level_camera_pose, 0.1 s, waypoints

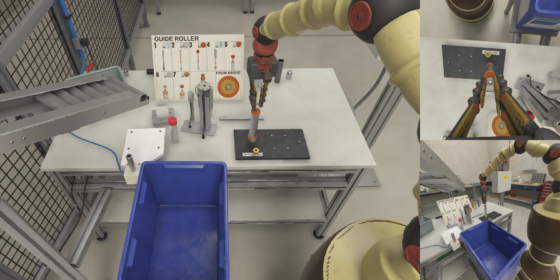R 161 734 822, 0 100 -2, -99 0 -11, 15. Base. Camera 976, -1 75 66, 100 1 0
R540683455500600498401500489015 B500500500

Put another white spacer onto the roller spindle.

R540685455500600498401500489000
